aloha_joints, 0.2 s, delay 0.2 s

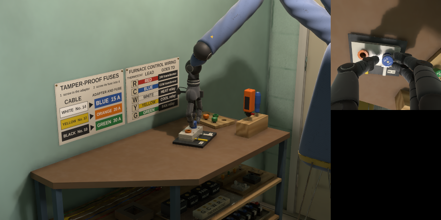R joints 130 -4 -144 99 -30 31 -102, 757 87 82, 0 0 -100, 39 -92 0, 34, tips 0 -29 177, 15 27 178, -15 27 178. Torso joints 637. Camera -669 1781 808, 66 -69 -29, -73 -69 -1
[2.261, -0.077, -2.510, 1.726, -0.516, 0.550, -1.774, 0.22, 0.000, -0.029, 0.177, 0.015, 0.027, 0.178, -0.015, 0.027, 0.178, 0.637]

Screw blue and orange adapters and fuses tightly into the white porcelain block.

[2.244, -0.058, -2.483, 1.722, -0.556, 0.542, -1.786, 0.15, 0.000, -0.024, 0.177, 0.015, 0.021, 0.178, -0.015, 0.021, 0.178, 0.638]
